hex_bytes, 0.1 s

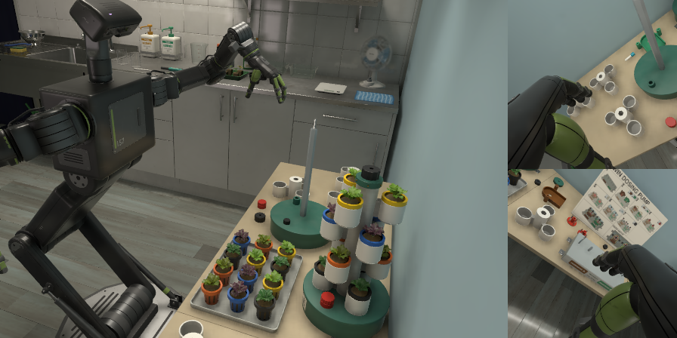R -424 417 481, -1 100 -2, 95 0 -32, 96, tips 15 -12 123, 21 106 124, 4 106 125, -13 107 122, -28 104 102. L 56 357 1292, 0 100 0, -95 0 32, 96, tips 15 12 123, 21 -106 124, 4 -106 125, -13 -107 122, -28 -104 102. Base. Camera 734, 2 44 90, 100 -6 0

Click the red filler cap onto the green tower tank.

7FE7F88058008008000008008008008008008008008008008008008008008008008048087FC8008008000008008008008008008008008008008008008008008008008EC910800
